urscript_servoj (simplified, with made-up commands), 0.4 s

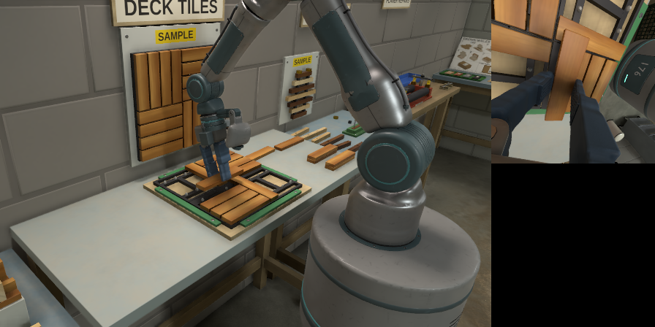R joints -6 33 111 1 54 -85, 461 46 85, -31 -1 -95, -95 0 31, 34. Torso joints 196. Base. Camera -194 740 582, 58 -69 -43, -75 -66 5
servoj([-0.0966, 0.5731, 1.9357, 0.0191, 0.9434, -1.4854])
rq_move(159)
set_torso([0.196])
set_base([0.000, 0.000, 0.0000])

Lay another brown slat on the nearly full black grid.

servoj([-0.1305, 0.6156, 1.9224, 0.0397, 0.9142, -1.4739])
rq_move(177)
